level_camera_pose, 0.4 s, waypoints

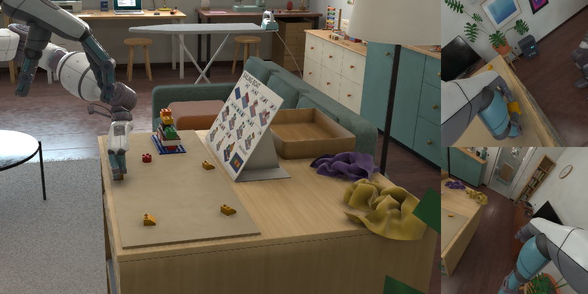R -259 251 953, -1 100 0, 100 1 -1, 119, tips 21 -14 152, 30 130 154, 6 130 155. L -309 717 1672, 0 100 1, -17 -1 98, 15, tips 24 -33 133, 26 -83 135, 9 -55 92. Base. Camera 736, 1 35 94, 100 -2 0
R435563488499600500600501499119t500500500i500500500m500500500 L423679668500600501483499598015t500500500i500500500m500500500 B500500500

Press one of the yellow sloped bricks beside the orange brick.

R435563488500600500600500498119 L423676669501600500482500598000t501495497i502510496m500501497
